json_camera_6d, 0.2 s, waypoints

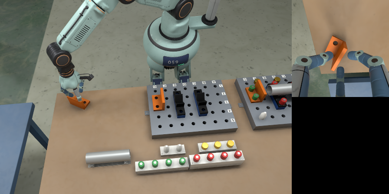R -319 -12 1081, 3 59 81, -48 72 -50, 36, tips 0 -26 146, 23 13 147, -22 13 147. Base. Camera 961, -3 -59 -81
{"arm": {"position": [-0.319, -0.012, 1.081], "rotation": [0.878, 0.372, -0.300, -0.478, 0.720, -0.503], "gripper": 0.036, "thumb": [0.000, -0.026, 0.146], "index": [0.023, 0.013, 0.147], "middle": [-0.022, 0.013, 0.147]}, "base": [0.000, 0.000, 0.000]}

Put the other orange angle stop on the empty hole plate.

{"arm": {"position": [-0.341, -0.005, 1.092], "rotation": [0.909, 0.324, -0.261, -0.415, 0.740, -0.529], "gripper": 0.036, "thumb": [0.000, -0.026, 0.146], "index": [0.023, 0.013, 0.146], "middle": [-0.022, 0.013, 0.147]}, "base": [0.000, 0.000, 0.000]}
